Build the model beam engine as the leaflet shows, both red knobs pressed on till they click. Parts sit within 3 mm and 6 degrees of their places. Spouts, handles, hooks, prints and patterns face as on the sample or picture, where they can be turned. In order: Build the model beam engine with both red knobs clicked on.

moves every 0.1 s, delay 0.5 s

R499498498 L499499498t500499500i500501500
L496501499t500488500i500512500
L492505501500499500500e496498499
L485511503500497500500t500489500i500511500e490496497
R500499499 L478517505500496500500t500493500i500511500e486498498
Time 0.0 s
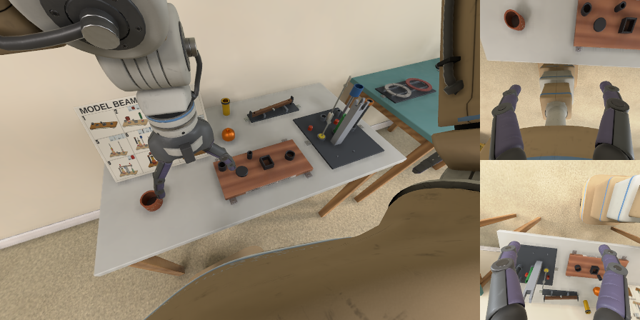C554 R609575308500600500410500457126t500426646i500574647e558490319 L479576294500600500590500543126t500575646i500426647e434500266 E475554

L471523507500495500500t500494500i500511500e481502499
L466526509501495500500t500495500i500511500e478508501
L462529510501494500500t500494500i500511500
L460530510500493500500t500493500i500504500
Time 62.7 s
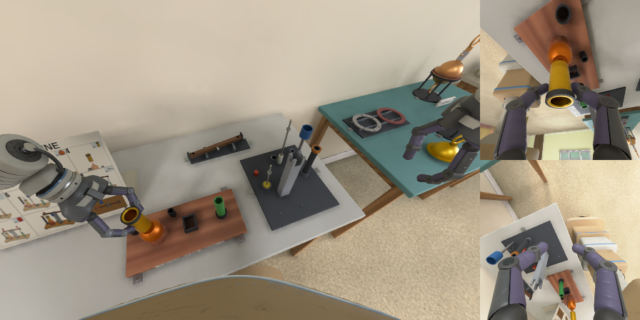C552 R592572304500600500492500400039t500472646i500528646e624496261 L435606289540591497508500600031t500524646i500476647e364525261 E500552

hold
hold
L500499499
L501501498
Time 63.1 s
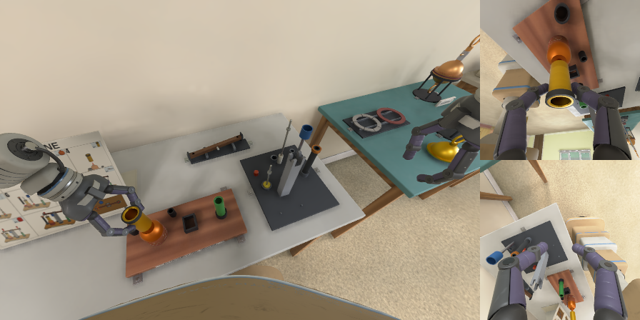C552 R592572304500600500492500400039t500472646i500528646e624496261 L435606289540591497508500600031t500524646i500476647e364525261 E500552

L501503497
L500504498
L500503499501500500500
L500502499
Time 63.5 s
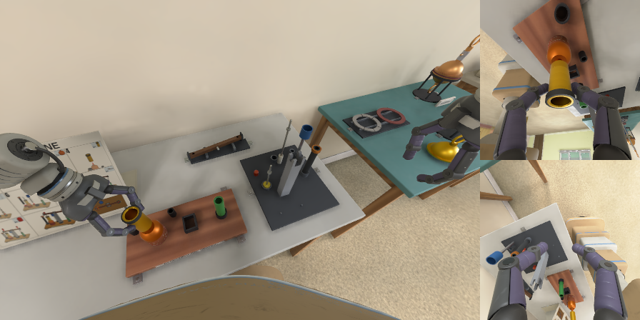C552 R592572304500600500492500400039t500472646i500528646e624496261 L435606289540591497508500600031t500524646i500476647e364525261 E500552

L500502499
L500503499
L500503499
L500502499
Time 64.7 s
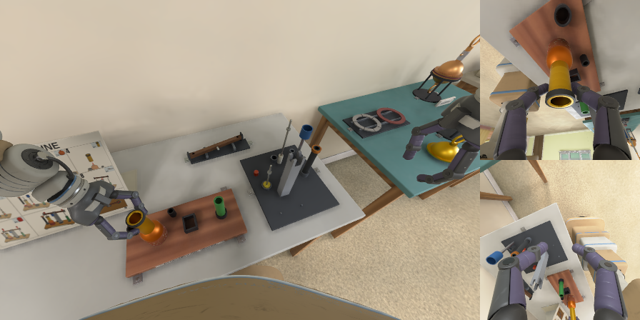C552 R592572304500600500492500400039t500472646i500528646e624496261 L435612289540592497508499600031t500524646i500476647e365528262 E500552

Lt500500499i500501500
Lt500502500i500498500
Lt500504500i500496500
Lt500506500i500493500
hold
Lt500503500
Li500499500
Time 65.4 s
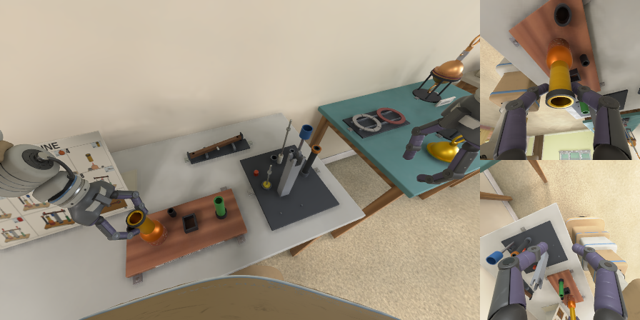C552 R592572304500600500492500400039t500472646i500528646e624496261 L435612289540592497508499600034t500526646i500476647e365528263 E500552

hold
L500498499
L500496499
L500492499
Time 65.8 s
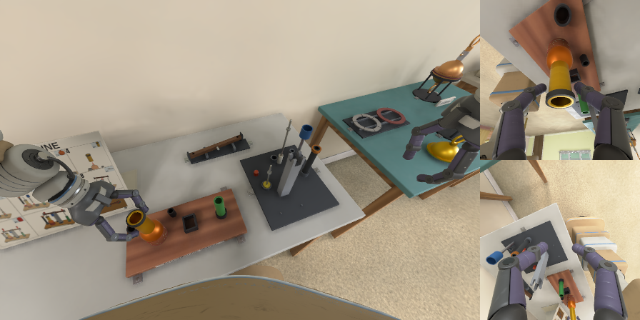C552 R592572304500600500492500400039t500472646i500528646e624496261 L435612289540592497508499600046t500532646i500469647e365528263 E500552

L500488498
L500483498
L500478499500500501500
L498475500500500503500
L491476502500500506500
L481480505500500509500
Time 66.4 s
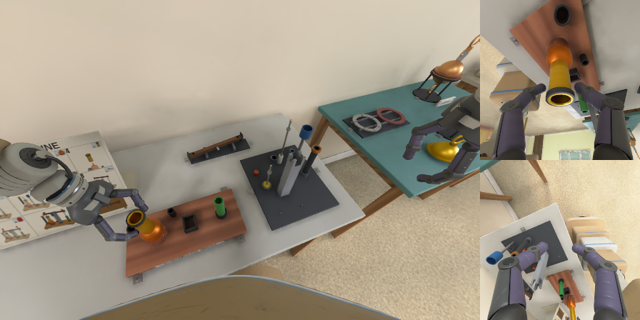C552 R592572304500600500492500400039t500472646i500528646e624496261 L435610289540591498507499600047t500532646i500469647e364527262 E500552

L472490506501500512500
L466503505501500514500
L465511503501500515500
L467515502501500514500
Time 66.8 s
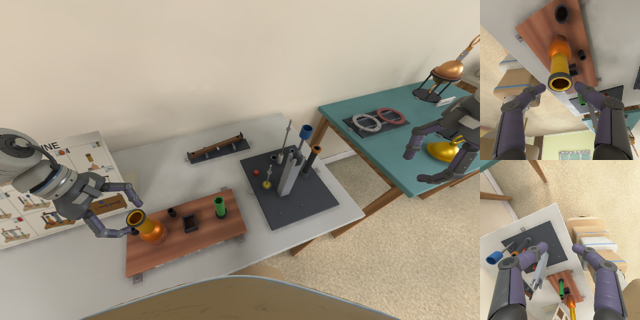C552 R592572304500600500492500400039t500472646i500528646e624496261 L435602289538592498507499600047t500532646i500469647e364524260 E500552

L473515501500500512500e504498508
L478513500500500510500
L484510499501500508500
L489507499501500506500
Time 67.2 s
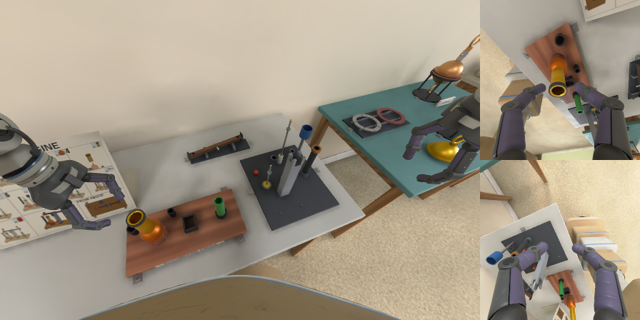C552 R592572304500600500492500400039t500472646i500528646e624496261 L423598292523597499507499600047t500532646i500469647e365520260 E500552

L494504499
hold
hold
hold
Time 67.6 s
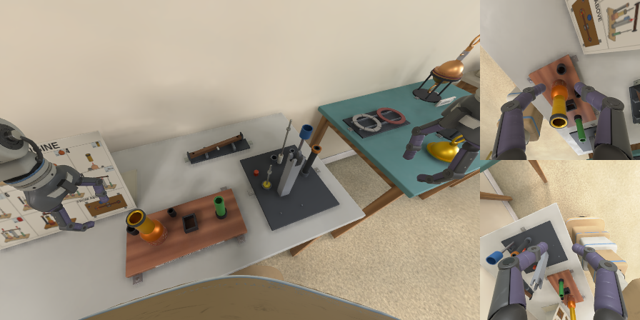C552 R592572304500600500492500400039t500472646i500528646e624496261 L410605293506600499507501600047t500532646i500469647e366520262 E500552

B500503504
B500513516
B499526533
B497538549
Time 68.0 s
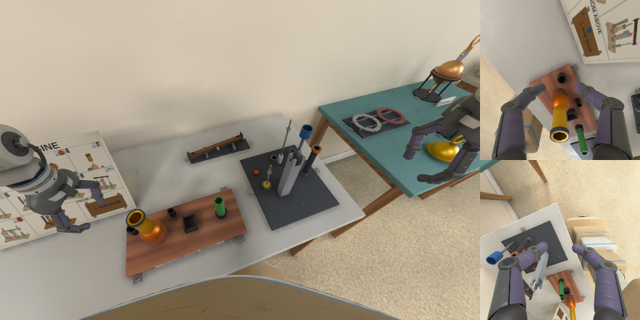C552 R592572304500600500492500400039t500472646i500528646e624496261 L407607293501600500507500600047t500532646i500469647e366520263 E500552

B496546559
B496550564
B497549563
B497545558
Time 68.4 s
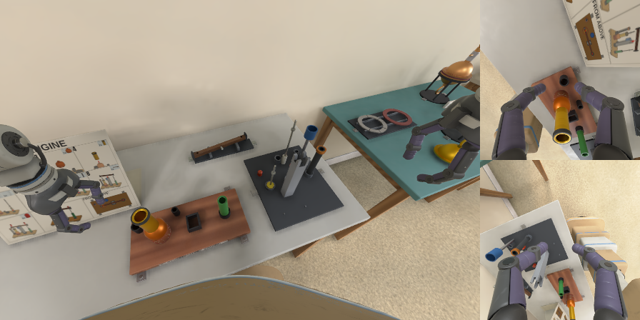C552 R591573304499600500492500400039t500472646i500528646e624496259 L406607293500600500507500600047t500532646i500469647e366520265 E500552

B497538549
L502498498500500501500 B498527534
B499513516
hold
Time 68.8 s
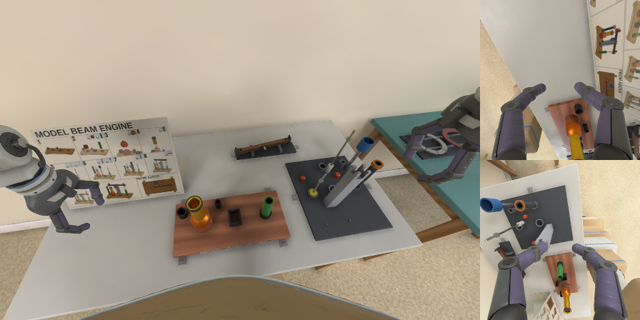C552 R592572304500600500492500400039t500472646i500528646e628495258 L407607292501600500507500600047t500532646i500469647e370521266 E500552

hold
hold
L497500499
hold
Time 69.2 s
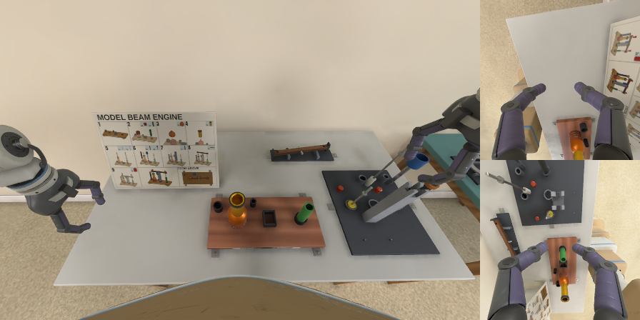C552 R592572304500600500492500400039t500472646i500528646e627496260 L408607292501600500507500600047t500532646i500469647e369520265 E500552

hold
hold
R502500500500498500500t500503500i500497500
R502501502500495501500t500504500i500495500
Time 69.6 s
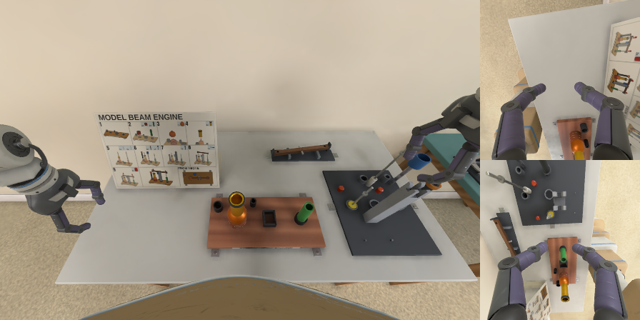C552 R591572304500600500492500400039t500472646i500528646e623496261 L407607292500600500507500600047t500532646i500469647e366520264 E500552

R503503504500491502500t500504500
R504505506500488502500t500504500i500495500
R505506508500486502500t500501500i500498500
R506507510500483502500t500505499i500492498
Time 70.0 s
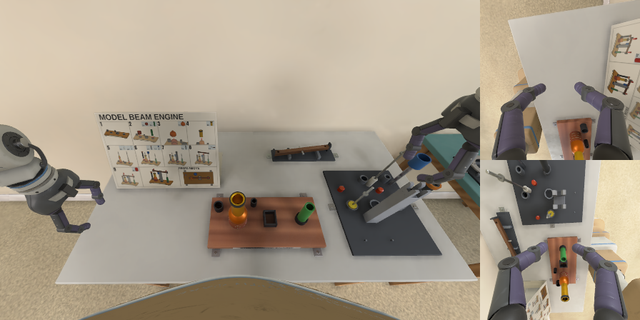C552 R592572304500600500492500400039t500472646i500528646e624496261 L407607292500600500507500600047t500532646i500469647e367520264 E500552

R506508510500482503500t500501500i500497499
R505509510500482503500t500506499i500491498
R505509509500483503500t500501500i500499500
R505510509500482502500t500499501i500503502
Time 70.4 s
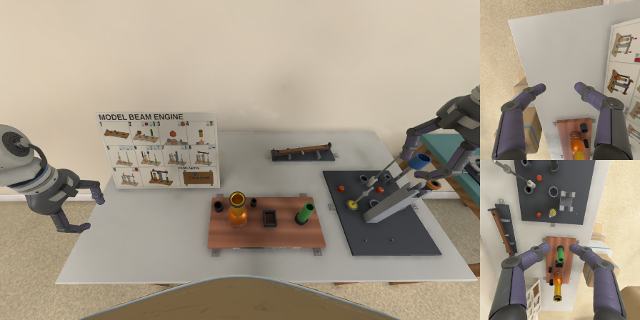C552 R593574307498600500507500400028t500477646i500522646e624497262 L407607293500600500507500600047t500532646i500469647e367520264 E500552

R504510509499482502500
R503510509499482502500i500504501
R503511508499482502500e492501512
R503512506499482502500
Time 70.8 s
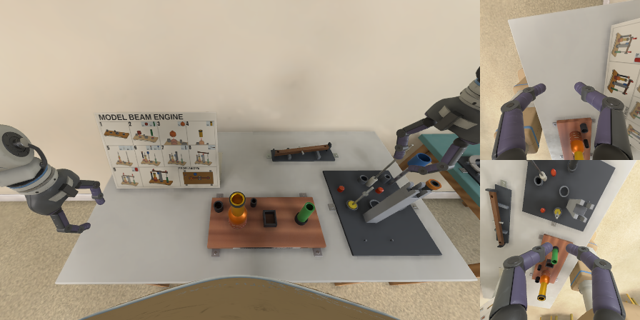C552 R595578312494600498533500406018t500481645i500516645e624499265 L407607292500600500507500600047t500532646i500469647e367520264 E500552

R503513505499483502500
R502513504499483502500e495510513
R502514502499482502500
R502514500498482502500
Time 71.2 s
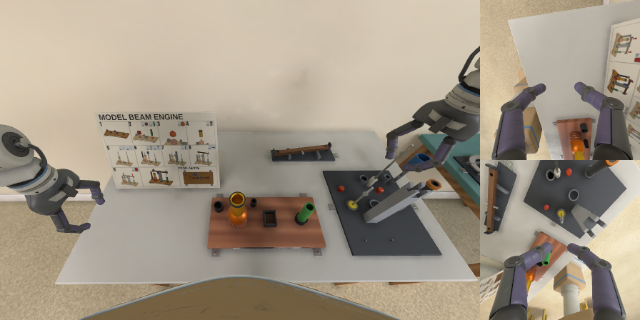C552 R597583316491599494557500418024t500479646i500520647e622501270 L407607292500600500507500600047t500532646i500469647e367520264 E500552

R501513498498482502500e494509513
R500514497498482501500e496512512
R500514496498483501500
R500514495498483501500
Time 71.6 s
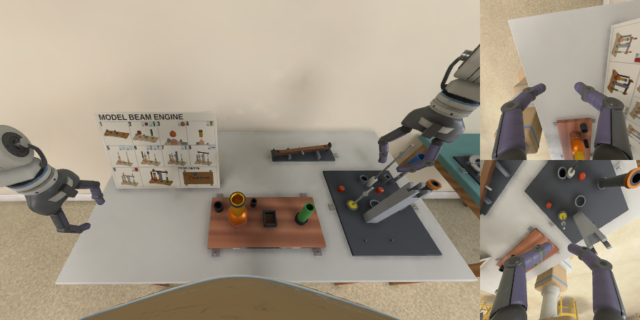C552 R598589318491599489577500436025t500479646i500520647e619503275 L407607292500600500507500600047t500532646i500469647e367520264 E500552

R500511494498484501500
R500510494498486501500
R499511494499490500500e499510506
R499512493499494500500e502512504
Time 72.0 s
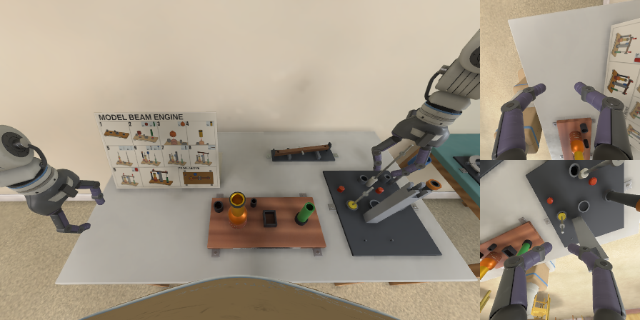C552 R598596318493598483591500459025t500479646i500520647e617507280 L407607292500600500507500600047t500532646i500469647e367520264 E500552

R500511495
R500509497
R500505498501500500500
hold
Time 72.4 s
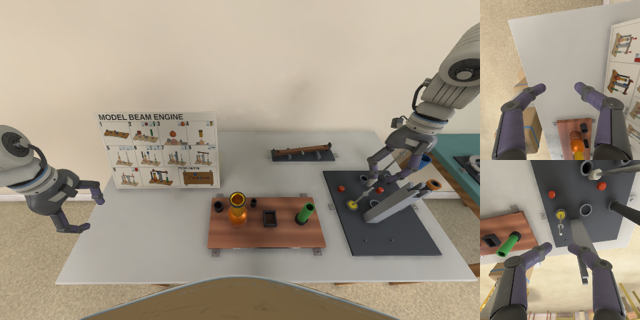C552 R598602316496597478598500480025t500479646i500520647e615509283 L407607292500600500507500600047t500532646i500469647e367520264 E500552

hold
hold
hold
hold
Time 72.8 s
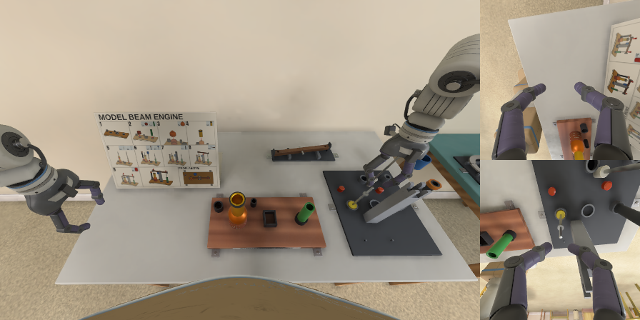C552 R598607314496597477599500484025t500479646i500520647e616513284 L407607292500600500507500600047t500532646i500469647e367520263 E500552

R501501500
R502505501
R501510501
R501514500
R501517500500500500500e500517506
R500519499
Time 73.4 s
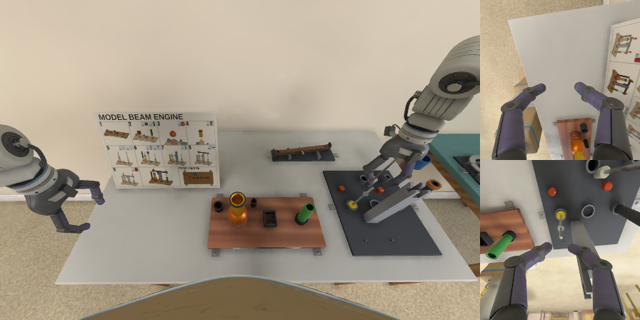C552 R598607315496597478599500484025t500479646i500520647e616513283 L407607292500600500507500600047t500532646i500469647e367520263 E500552

R500518498
R500514499
R500511499e499513504
R500509499e500514503
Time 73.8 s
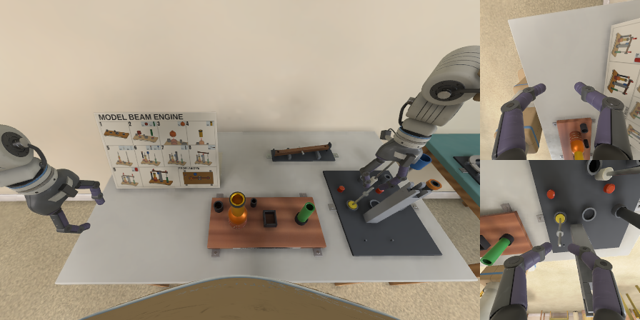C552 R599612315496597478599500484025t500479646i500520647e616516285 L407607292500600500507500600047t500532646i500469647e367520263 E500552

R500505499
R500502498
R500500498
hold
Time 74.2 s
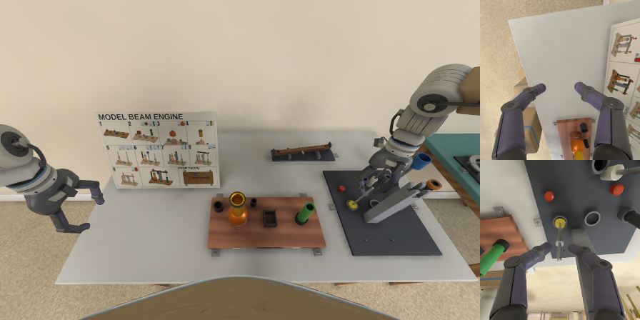C552 R599620316496597478599500484025t500479646i500520647e616522287 L407607292500600500507500600047t500532646i500469647e367520263 E500552

hold
Rt500505500i500495500
hold
Rt500505500i500495500
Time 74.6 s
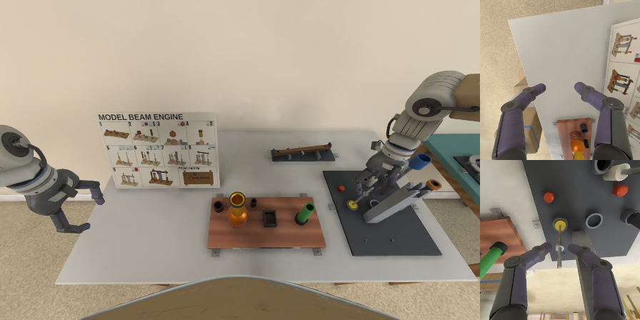C552 R598622315496597478599500484025t500479646i500520647e617525287 L407607292500600500507500600047t500532646i500469647e367520263 E500552

Rt500505500i500495500
Rt500505500i500495500
Rt500505500i500495500
Rt500503499i500495498
Rt500508496i500488494
Rt500512494i500481491
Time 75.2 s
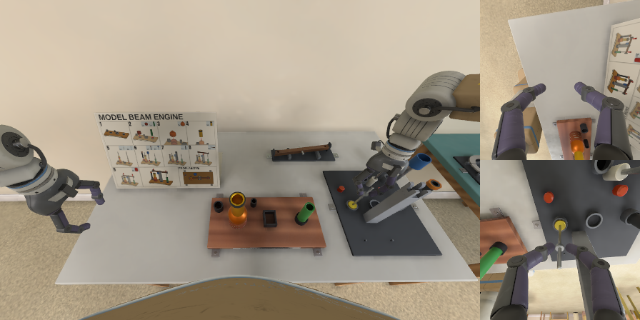C552 R599622315496597478599500484016t500484646i500516647e617525287 L407607292500600500507500600047t500532646i500469647e367520263 E500552

Rt500513494i500481491
Rt500513494i500481491
hold
hold
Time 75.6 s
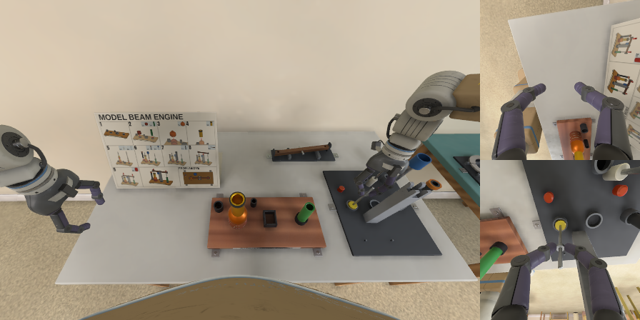C552 R599622315496597478599500484011t500487647i500514647e617525287 L407607292500600500507500600047t500532646i500469647e367520263 E500552

R500494499
R500489499
R498484500
R495480501
R488477502
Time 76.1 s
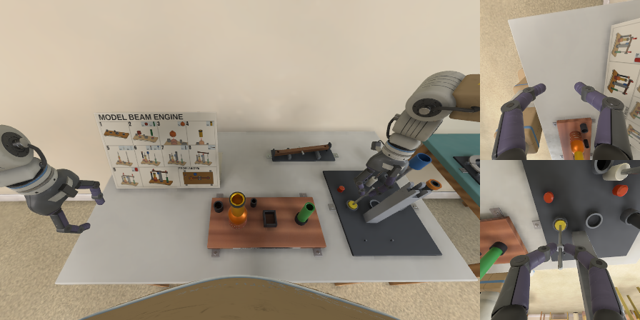C552 R599622315496597478599500484009t500488646i500513646e617526287 L407607292500600500507500600047t500532646i500469647e367520263 E500552

R481474504
R472472505500503500500
R465472505500506500500e479483510
R459472504499506500500e476480510
